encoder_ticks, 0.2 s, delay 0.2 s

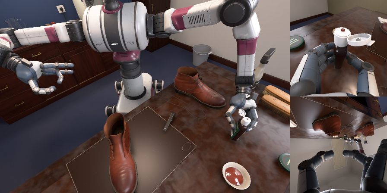R joints 117 75 87 120 -45 -52 -131, 509 -173 287, 14 82 -56, -97 22 7, 20, tips 0 -20 129, 23 103 129, 0 18 130, -23 103 129. L joints 141 47 -37 99 102 -69 -67, 540 566 75, 88 -24 -42, -23 -97 7, 23, tips 0 23 144, 23 -17 146, 0 -18 146, -23 -17 146. Torso joints 136. Camera 905 250 631, -69 -13 -71, -9 99 -9
3385,2901,3036,3411,1531,1457,553,20,0,-20,129,23,103,129,0,18,130,-23,103,129,3657,2579,1623,3173,3210,1262,1282,23,0,23,144,23,-17,146,0,-18,146,-23,-17,146,136

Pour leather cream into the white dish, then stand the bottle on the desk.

3385,2899,3036,3410,1530,1457,554,20,0,-20,129,23,102,129,0,18,130,-23,103,129,3627,2604,1645,3156,3217,1265,1238,8,0,-12,126,23,5,136,0,3,138,-23,2,139,136
